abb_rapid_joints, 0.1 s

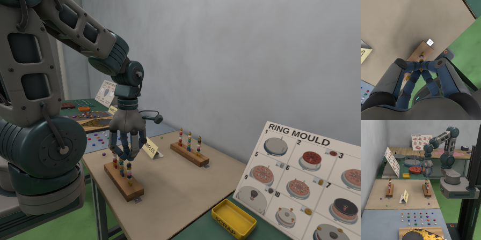R joints 80 -102 -13 139 -1 54 -153, 300 -75 145, 0 1 -100, -100 8 0, 8, tips 0 -13 157, 14 0 157, 0 14 157, -13 0 157. Torso joints 572. Base. Camera 79 -560 442, 64 71 -31, 76 -65 7
MoveAbsJ [80.5,-102.3,-12.6,138.8,-1.0,53.8,-152.7], vmax, fine, tool0;
g_MoveTo 8.4;
Set_thumb [0.0,-12.9,157.0];
Set_index [14.5,0.0,157.0];
Set_middle [0.0,14.5,156.8];
Set_ring [-12.8,0.0,157.3];
Set_torso [571.8];
Set_base [0.0,0.0,0.0];

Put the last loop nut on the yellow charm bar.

MoveAbsJ [80.2,-102.7,-12.7,139.6,-0.1,52.9,-153.5], vmax, fine, tool0;
g_MoveTo 0.0;
Set_thumb [0.0,-8.4,154.3];
Set_index [7.6,0.0,153.5];
Set_middle [0.0,7.5,153.2];
Set_ring [-4.6,0.0,152.8];
Set_base [0.0,0.1,0.0];
